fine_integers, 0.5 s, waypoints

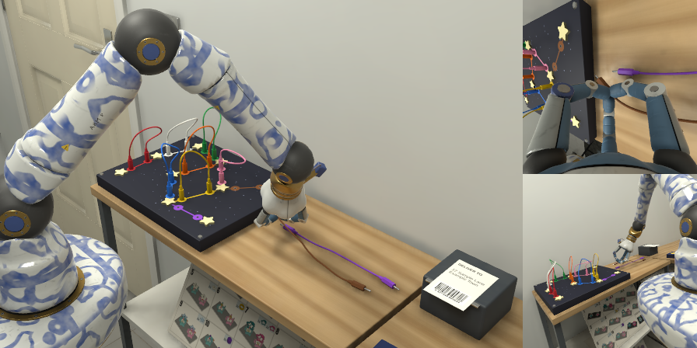R 540 -104 47, 33 48 -82, -46 -67 -58, 1, tips 0 -8 131, 8 3 133, -9 4 132. Base. Camera -247 -901 788, 59 64 -50, 72 -69 -2
54016,-10430,4669,-24274,7558,-2361,127,0,-763,13052,758,306,13283,-939,369,13235,0,0,0

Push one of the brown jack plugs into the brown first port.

54110,-9705,6791,-25610,7773,-2184,0,0,-284,12720,-447,-299,12356,142,-137,12402,9,14,3
